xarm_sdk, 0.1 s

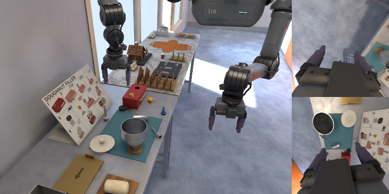R 309 -470 352, 0 0 -100, 0 -100 0, 94. L 463 -5 270, 0 0 -100, 0 -100 0, 94. Base. Camera 1150 -211 827, -83 -13 -54, -15 99 0
right.set_servo_cartesian([309.2, -470.1, 351.9, 180.0, -0.1, 0.0])
right.set_gripper_position(850)
left.set_servo_cartesian([463.4, -5.2, 270.4, -180.0, 0.0, 0.0])
left.set_gripper_position(850)
base.move(0.0, 0.0, 0.0)

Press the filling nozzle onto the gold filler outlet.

right.set_servo_cartesian([309.0, -470.4, 352.0, 180.0, -0.1, 0.0])
left.set_servo_cartesian([463.4, -5.6, 270.4, -180.0, 0.0, 0.0])
base.move(30.7, 47.0, 2.1)
